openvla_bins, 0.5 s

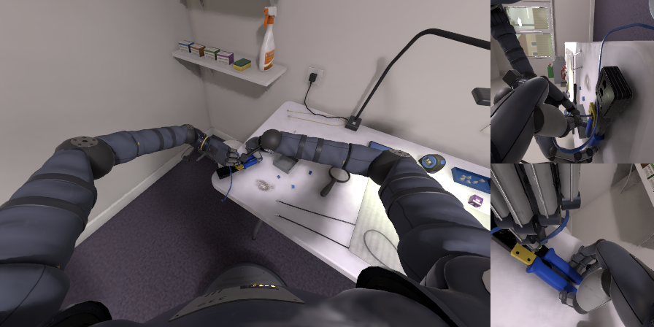R 44 -28 734, 14 54 83, -53 -66 53, 38, tips 15 22 124, 22 75 125, 4 75 125, -13 70 121, -28 72 109. L -30 -10 675, 75 16 64, -47 -55 69, 0, tips 15 -40 124, 18 -52 125, 7 -45 62, -10 -43 56, -22 -42 51. Base. Head -6 52. Camera 1320, 0 -62 -78

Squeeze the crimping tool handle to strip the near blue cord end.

128 128 127 134 135 123 62 128 128 128 128 128 128 128 128 128 129 127 128 128 128 128 127 127 126 128 128 128 0 128 128 128 128 128 128 128 128 128 128 128 128 128 128 128 128 128 128 128 128
